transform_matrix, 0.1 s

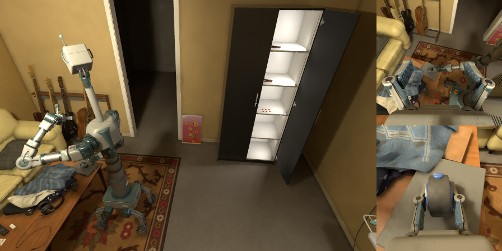R 494 -208 61, 84 13 -52, 15 -99 0, 31. L 303 -16 797, 24 -82 -52, -97 -25 -4, 96. Base. Camera -805 1232 1660, 9 -82 -57, -99 -10 0
right matrix: 0.518 0.146 0.843 0.494 0.076 -0.989 0.125 -0.208 0.852 -0.001 -0.523 0.061; gripper: 0.031
left matrix: 0.098 -0.966 0.239 0.303 -0.516 -0.254 -0.818 -0.016 0.851 -0.043 -0.523 0.797; gripper: 0.096
base: 0.000 0.000 0.000

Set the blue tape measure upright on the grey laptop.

right matrix: 0.527 0.146 0.837 0.493 0.076 -0.989 0.124 -0.208 0.846 -0.002 -0.532 0.057; gripper: 0.070
left matrix: 0.098 -0.966 0.239 0.303 -0.516 -0.255 -0.818 -0.016 0.851 -0.043 -0.523 0.798
